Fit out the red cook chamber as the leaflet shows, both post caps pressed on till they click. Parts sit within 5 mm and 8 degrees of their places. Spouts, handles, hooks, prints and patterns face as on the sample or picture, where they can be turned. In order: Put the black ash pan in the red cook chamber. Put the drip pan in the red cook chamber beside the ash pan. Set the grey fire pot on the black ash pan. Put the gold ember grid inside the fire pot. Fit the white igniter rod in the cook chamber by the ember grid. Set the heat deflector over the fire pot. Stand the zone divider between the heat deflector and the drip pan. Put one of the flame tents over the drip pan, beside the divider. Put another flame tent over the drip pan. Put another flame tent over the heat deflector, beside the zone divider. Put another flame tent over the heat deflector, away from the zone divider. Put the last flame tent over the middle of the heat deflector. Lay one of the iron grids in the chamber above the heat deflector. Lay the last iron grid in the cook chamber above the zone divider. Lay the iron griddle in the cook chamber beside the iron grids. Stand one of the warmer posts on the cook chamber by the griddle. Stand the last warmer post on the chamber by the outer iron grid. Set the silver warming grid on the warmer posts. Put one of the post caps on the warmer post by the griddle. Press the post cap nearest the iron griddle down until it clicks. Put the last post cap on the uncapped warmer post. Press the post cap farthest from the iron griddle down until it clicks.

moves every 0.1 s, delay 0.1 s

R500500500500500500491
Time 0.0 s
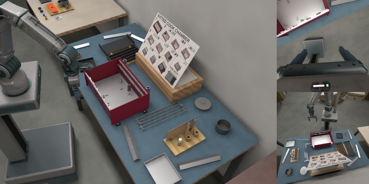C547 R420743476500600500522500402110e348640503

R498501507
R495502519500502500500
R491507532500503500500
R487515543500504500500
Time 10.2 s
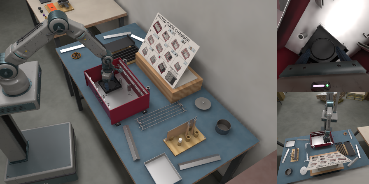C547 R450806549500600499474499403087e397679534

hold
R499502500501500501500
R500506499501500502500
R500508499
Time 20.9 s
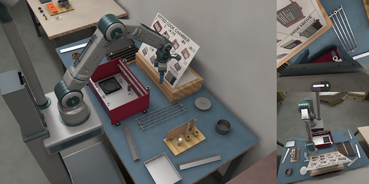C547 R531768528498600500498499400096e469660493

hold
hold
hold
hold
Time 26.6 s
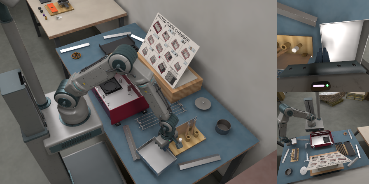C547 R529791425500600499426500433001e480663451

R473475541500483500500
R473476541500482501500
R473478541500482501500
R473479541500481501500
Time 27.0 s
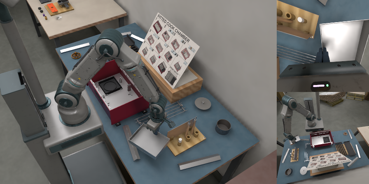C547 R518781443501600499445500416001e467652459

R473480540500481501500
R474481539500481501500
R474483540500482501500
R473483540500482500500
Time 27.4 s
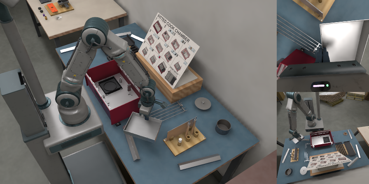C547 R506773460500600500471500404001e453644464

R473484540500481500500
R473485540499481500500
R473487542499482501500
R472488543500482501500
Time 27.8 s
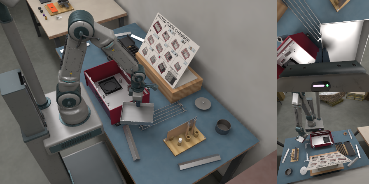C547 R495767478501600499498499400001e440640468

R472489544500482501500
R471491544500482500500
R471493545500483500500
R470495545500483500500
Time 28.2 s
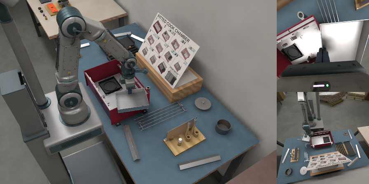C547 R482763497501600499524499403001e432638470

R471502544500485500500
R472512542500486500500
R476526536500488501500
R482537529500490501500
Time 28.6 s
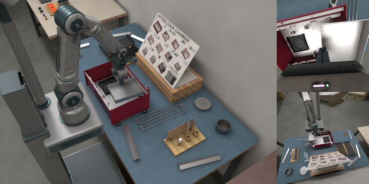C547 R471769515501600499544499410001e434639477

R489546519500493500500
R493551511
R497553504500499500500
R499551500
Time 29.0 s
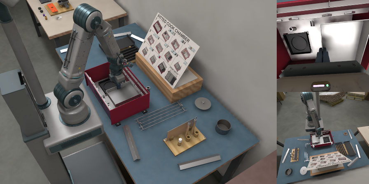C547 R467790521501600500550499414001e449649495

R500542499
R500530499
R501515499
R501504499
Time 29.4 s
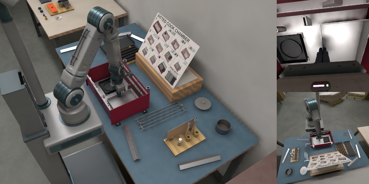C547 R467804521501600500550500414001e456659507

hold
hold
R499502500
R498506500
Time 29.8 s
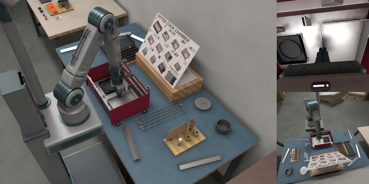C547 R467804521501600500550500414001e456659507

R499508500500499499500
R500508500
R500507499
R500507500
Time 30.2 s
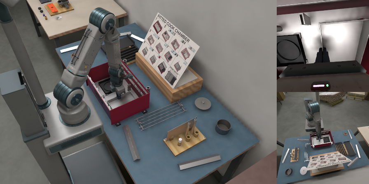C547 R467808521501600500551499414001e457662511

hold
R500501499499500500500
hold
hold
R500501500500500500514
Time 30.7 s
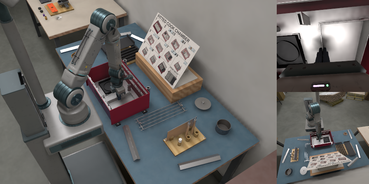C547 R467809521501600500551499414001e458663512

hold
hold
hold
R500493499
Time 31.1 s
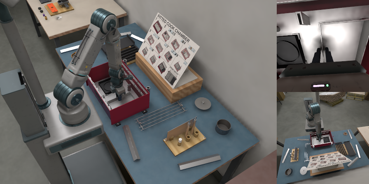C547 R467809521501600500551499414015e458664512

R500481499
R502467500
R505455500500501500500
R513450498501502499540
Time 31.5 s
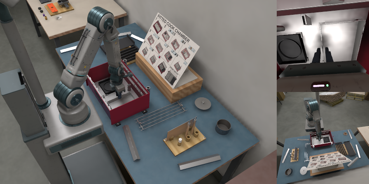C547 R467799521501600500551499414015e453653501

R522452496501503498540
R532459495501505497540
R541467495502506497540e495489470
R547476493502506496530e504496478
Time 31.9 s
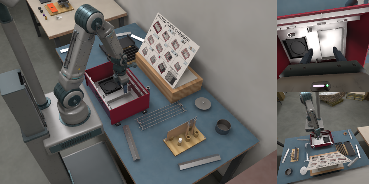C547 R478780519505600501546499411084e447645484

R552485492502507495500e510501488
R554491492502507495500e515505495
R556495492502508495500
R556496490502508495500
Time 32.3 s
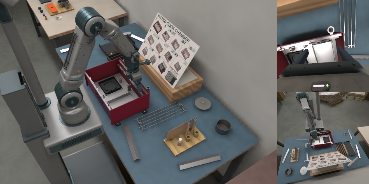C547 R500774516511599504537499407100e452646480

R555498489502508494500
R555499488502509493500
R554500488502509493500
R554500486502509493500
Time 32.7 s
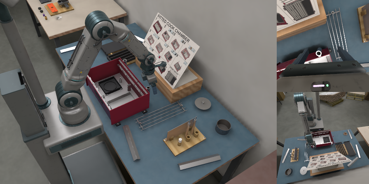C547 R524773510520598505524500403100e461651480

R554501485501509493500
R554503483501510493500
R553505483501510493500
R552506481501509493500
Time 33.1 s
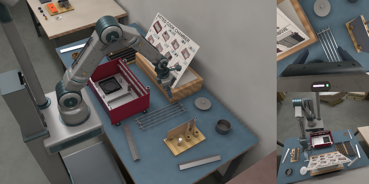C547 R547774504530595503510500401100e471658481

R551507479500509493500
R551508477500509493500
R550510477500509493500
R548511475500509493500
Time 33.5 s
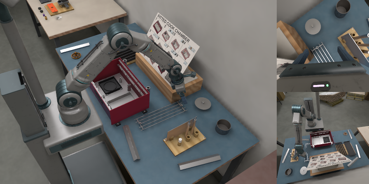C547 R569777494539592499497500400100e482667481

R547512474499509493500
R546513474499508494500
R546515473499508494500
R546515472499507494500
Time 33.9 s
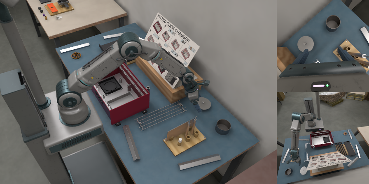C547 R589782483546588492484499401100e492681481

R545515472499507495500
R545516473499506495500
R544518473499506495500
R538518477499505496500
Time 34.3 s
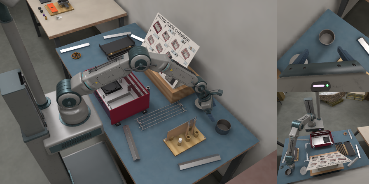C547 R608789471552585486475499403100e502700477

R528517483500503497500
R517512491
R507505496500501499500
hold
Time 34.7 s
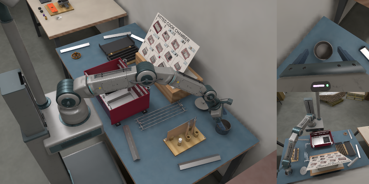C547 R619795465553583484471500404100e506712473

hold
R500500500
R501505500
R501513500
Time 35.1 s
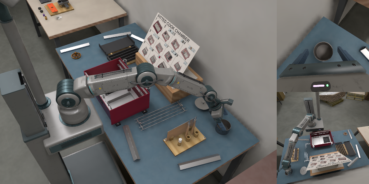C547 R619796465554583483470500405100e506713474

R501519500
R501520500
R500518500
R500514500
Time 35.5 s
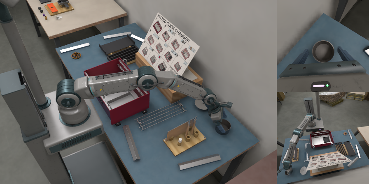C547 R619803465554583483470500405100e507720474

R500509500
hold
hold
R500500500499500500460
